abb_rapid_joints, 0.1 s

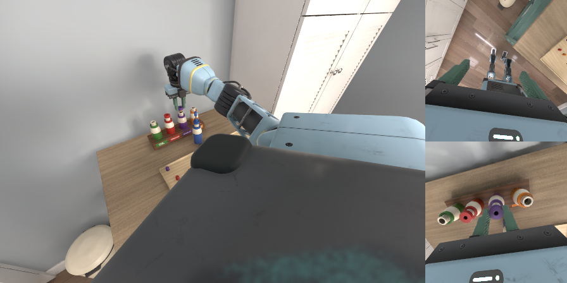R joints 90 50 -50 47 -119 96 14, 576 -581 1047, 12 -6 -99, -41 -91 1, 29. L joints 125 32 -68 110 120 -113 87, 341 132 1274, 0 0 -100, 0 -100 0, 110. Torso joints 490. Base. Head -60 42. Camera 92 -73 1420, 37 -64 -67, -87 -50 0
T_ROB_R: MoveAbsJ [90.0,49.7,-50.3,46.7,-119.4,96.2,14.2], vmax, fine, tool0;
T_ROB_R: g_MoveTo 28.8;
T_ROB_L: MoveAbsJ [125.2,32.4,-68.5,109.5,120.0,-113.0,86.9], vmax, fine, tool0;
T_ROB_L: g_MoveTo 110.0;
Set_torso [489.9];
Set_base [0.0,0.0,0.0];
Set_head [-60.1,41.9];

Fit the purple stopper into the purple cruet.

T_ROB_R: MoveAbsJ [88.4,49.9,-50.2,46.9,-119.0,94.8,14.4], vmax, fine, tool0;
T_ROB_R: g_MoveTo 0.0;
Set_base [-0.1,-0.2,0.0];
